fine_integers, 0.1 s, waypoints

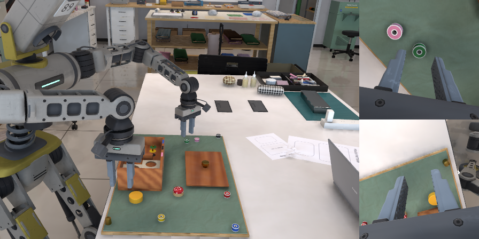R 459 -153 204, 0 0 -100, -96 -29 0, 34. L 388 449 60, 0 0 -100, -35 -94 0, 37. Base. Camera 866 -744 693, -36 84 -41, 91 41 3
45883,-15297,20374,25203,-18744,25,3355,38832,44929,6007,-30906,5637,15,3657,0,0,0

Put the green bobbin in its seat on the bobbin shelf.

45885,-15239,20394,25078,-18921,-73,3355,38869,44896,3113,-30964,5645,52,3657,0,3,0
